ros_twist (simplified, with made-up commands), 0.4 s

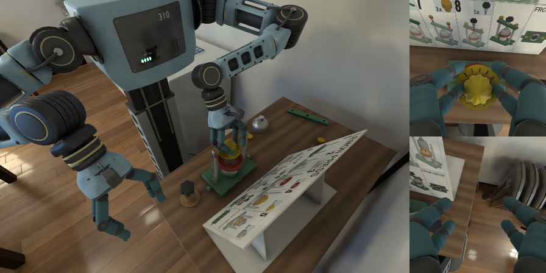R 444 -277 260, 49 10 -86, 20 -98 0, 69, tips 19 -43 131, 19 42 131, -19 43 131, -19 -42 131. L 404 30 171, 46 1 -89, 1 -100 -1, 34, tips 18 25 131, 19 -25 131, -19 -26 131, -19 26 131. Base. Camera 655 -251 620, -56 40 -73, 64 76 -7

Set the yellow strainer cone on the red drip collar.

right_twist: {linear: {x: 0.000, y: 0.001, z: 0.000}, angular: {x: 0.00, y: 0.00, z: 0.00}}
right_gripper: {position: 0.069}
right_thumb: {thumb_x: 0.000, thumb_y: 0.000, thumb_z: 0.000}
right_index: {index_x: 0.000, index_y: 0.000, index_z: 0.000}
right_middle: {middle_x: 0.000, middle_y: 0.000, middle_z: 0.000}
right_ring: {ring_x: 0.000, ring_y: 0.000, ring_z: 0.000}
left_twist: {linear: {x: 0.003, y: -0.001, z: -0.019}, angular: {x: 0.01, y: -0.01, z: -0.01}}
left_gripper: {position: 0.034}
left_thumb: {thumb_x: 0.000, thumb_y: 0.000, thumb_z: 0.000}
left_index: {index_x: 0.000, index_y: 0.000, index_z: 0.000}
left_middle: {middle_x: 0.000, middle_y: 0.003, middle_z: 0.000}
left_ring: {ring_x: 0.000, ring_y: -0.003, ring_z: -0.001}
cmd_vel: {linear: {x: 0.000, y: 0.000}, angular: {z: 0.000}}
